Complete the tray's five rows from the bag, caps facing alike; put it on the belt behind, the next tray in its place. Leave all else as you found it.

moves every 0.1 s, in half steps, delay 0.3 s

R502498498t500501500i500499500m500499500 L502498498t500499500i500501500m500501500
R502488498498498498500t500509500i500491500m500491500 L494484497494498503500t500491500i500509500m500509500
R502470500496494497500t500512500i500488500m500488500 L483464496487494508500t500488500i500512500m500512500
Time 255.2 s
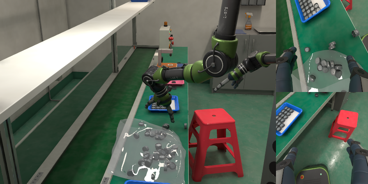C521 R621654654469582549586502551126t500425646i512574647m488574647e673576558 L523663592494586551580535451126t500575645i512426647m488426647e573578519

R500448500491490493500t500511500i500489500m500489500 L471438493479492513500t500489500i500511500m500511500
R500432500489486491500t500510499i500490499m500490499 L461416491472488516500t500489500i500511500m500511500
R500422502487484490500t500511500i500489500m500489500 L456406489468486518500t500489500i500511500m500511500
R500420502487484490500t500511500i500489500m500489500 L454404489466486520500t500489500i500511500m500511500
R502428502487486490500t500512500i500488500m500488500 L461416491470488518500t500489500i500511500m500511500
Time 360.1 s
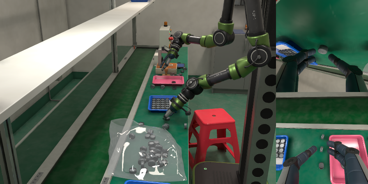C521 R539652752448585501502500600026t500478645i512521647m488521647e627592706 L535683626459577549442520421033t500525645i512476646m488476646e635589585

Lt500497500i500503500m500504500
Lt500496500i500504500m500505500
Lt500496500
Lt500496500i500504500m500505500
Lt500496500i500504500
Li500504500
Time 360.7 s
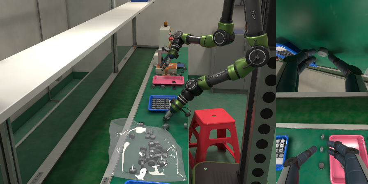C521 R539652752448585501502500600026t500478645i512521647m488521647e627592706 L535685626460577549442520421028t500523645i512477646m488478646e634589586

Li500501500
Lt500496498i500503499m500503499
Lt500493497i500506498m500505498
hold
Lt500494498i500508498m500504499
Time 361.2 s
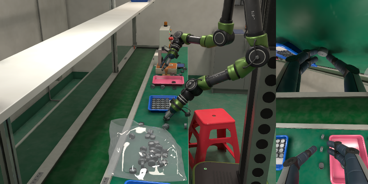C521 R539652752448585501502500600026t500478645i512521647m488521647e627592706 L535685626460577549442520421021t500520645i512481647m488483646e634589586

hold
hold
L504488498t500495499i500509497
L505474495m500501500
L505454493
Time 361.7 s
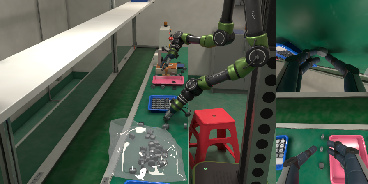C521 R539652752448585501502500600026t500478645i512521647m488521647e627592706 L535685626460577549442520421016t500517644i512480647m488488645e634589586

L505438493
L505438493
L503446496
L504466498
hold
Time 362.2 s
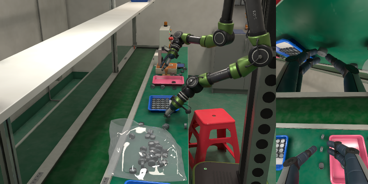C521 R539652752448585501502500600026t500478645i512521647m488521647e627592706 L536679626460577549442520421015t500517644i512480647m488489645e637588584

L502492500
hold
hold
hold
L498502500475510491500
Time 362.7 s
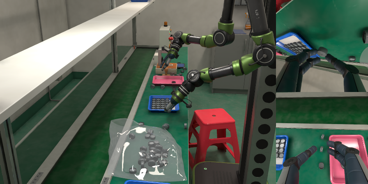C521 R539652752447585501502500600026t500478645i512521647m488521647e627592706 L536672625460577549442520421015t500517644i512480647m488489645e641587583

L494506499447520482500t500496499m500499500
L486510502420534469500i500508497
L484514502405544461500t500497500i500508498
L482516502399550450500
L482518502400552444500
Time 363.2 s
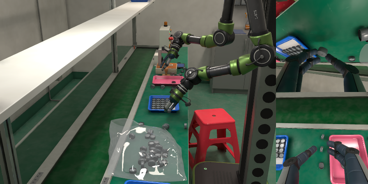C521 R539652752447585501502500600026t500478645i512521647m488521647e627592706 L536673625466586538438510422015t500517645i512480647m488489645e638588583

L486524504415546444500i500507498
L488530503432536452500m500499501
L494534503456524467500
L497536504476514481500
L500530504491506491500
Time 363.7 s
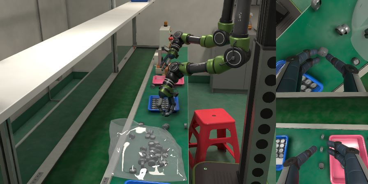C521 R539652752448585501502500600026t500478645i512521647m488521647e627592706 L533678624502598481415491448016t500518646i512481647m488489645e613592594

L500522504
L501514506506500499500
L499506510512500503500
L500504514521500504500
L499502512527500505500t500497499i500505499
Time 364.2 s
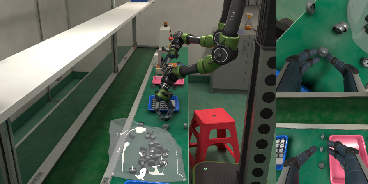C521 R539652752447585501502500600026t500478645i512521647m488521647e627592706 L533684624511593466410494456017t500518646i512481647m488487646e601591603

L501502508523500503500t500501500i500499500m500498500
Lt500507501i500491502m500492501
Lt500513501i500485501m500486501
Li500489501m500487501
hold
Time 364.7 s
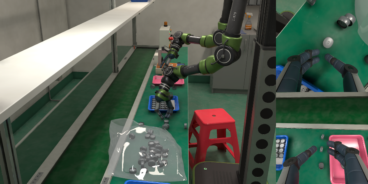C521 R539652752447585501502500600026t500478645i512521647m488521647e627592706 L532685627509597478410498456013t500516645i512485646m488487646e604592601

hold
hold
hold
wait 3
L505496489
L510492481
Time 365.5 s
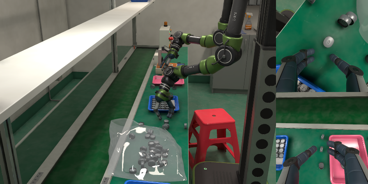C521 R539652752447585501502500600026t500478645i512521647m488521647e627592706 L532685627509598480410499456039t500528646i512473647m488473647e605592600

L513488472
L516486470
L529488472
L540490479
L538494495
L526496513
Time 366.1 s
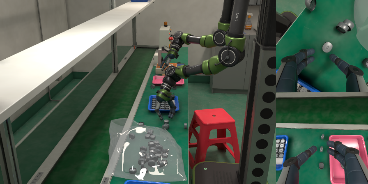C521 R539652752447585501502500600026t500478645i512521647m488521647e627592706 L534684623509598480410499456039t500528646i512473647m488473647e608592597

L511496525
L502494530
L498494531
L497492529
L499482522502498500500
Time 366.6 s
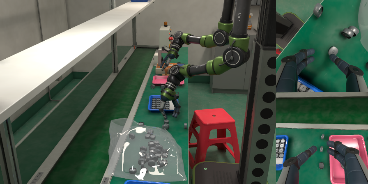C521 R539652752447585501502500600026t500478645i512521647m488521647e627592706 L539682624509598480410499456039t500528646i512473647m488473647e612592594

L498468516504494503500
L495460511514484514500
L491462505525470527500t500499500i500501500m500501500
L486472500543454539500
L482482498558440547500
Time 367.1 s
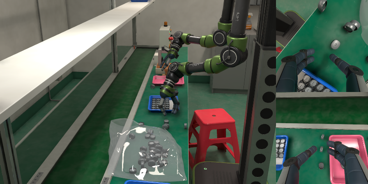C521 R539652752448585501502500600026t500478645i512521647m488521647e627592706 L539679629508598481411498454039t500528646i512473647m488473647e610592596

L479490496570432548500
L479494494576432543500
L483496496566442532500
L487498495553458524500
L492498499534474514500
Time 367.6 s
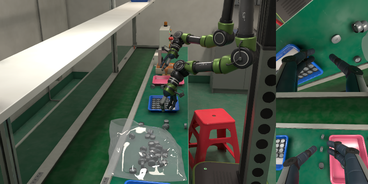C521 R539652752447585501502500600026t500478645i512521647m488521647e627592706 L535675631482598513434498425037t500527646i512473647m488474647e620592588

hold
hold
hold
hold
L505500495507474493500i500501500
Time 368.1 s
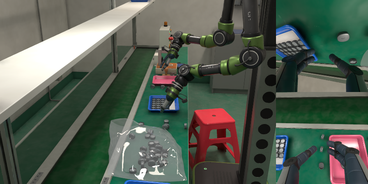C521 R539652752448585501502500600026t500478645i512521647m488521647e627592706 L532674631465587535453515413037t500527646i512473647m488474647e628590585

L507500491514446486500
L508500487526414479500
L510500485533396476500
L512500484539384475500
L514500482542380477500
L512500482544378479500
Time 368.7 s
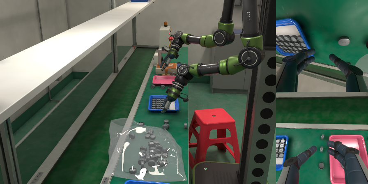C521 R539652752447585501502500600026t500478645i512521647m488521647e627592706 L532674630462586532475524406037t500527646i512474647m488474647e626591585

L512500482548378480500
L512502482550380484500
L512502482553380488500
L514502482555380491500
L514502482558382495500
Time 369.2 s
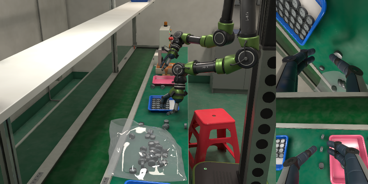C521 R539652752448585501502500600026t500478645i512521647m488521647e627592706 L534675626452585522553547430036t500527646i512474647m488474647e624591588

L512500482560382499500
L514500482563384500500
L512500482567384504500
L514502482567386508500
L512502480568390510500
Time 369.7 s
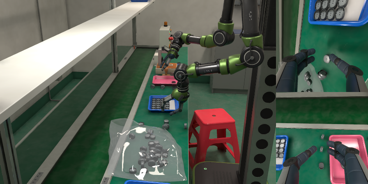C521 R539652752448585501502500600026t500478645i512521647m488521647e627592706 L536675623444582510583555511036t500527646i512474647m488474647e630590589

L512502482566398512500
L510500483556416513500
L508500487544436511500
L507500489525460509500
L503500494513480505500
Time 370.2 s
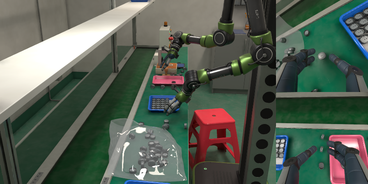C521 R539652752448585501502500600026t500478645i512521647m488521647e627592706 L538675620437578500541533585036t500527646i512474647m488474647e641587588

L504500498
hold
hold
hold
hold
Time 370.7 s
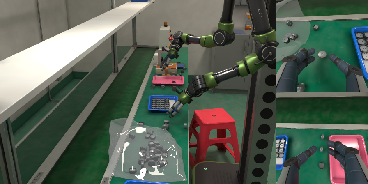C521 R539652752447585501502500600026t500478645i512521647m488521647e627592706 L539675618434575496512517598036t500527646i512474647m488474647e645586588

hold
L500500500
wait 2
L494514499500514498500
L487530495498526496500
L483544494498532496500
L481548494500530496500
L486540498500522498500
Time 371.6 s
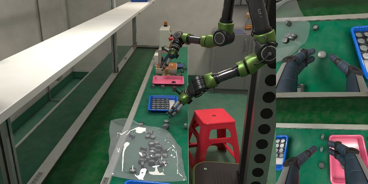C521 R539652752447585501502500600026t500478645i512521647m488521647e627592706 L538676618434575498516517597036t500527646i512474647m488474647e645586588

L490528497500512498500
L496516498
hold
hold
Lt500495500i500504500m500505500
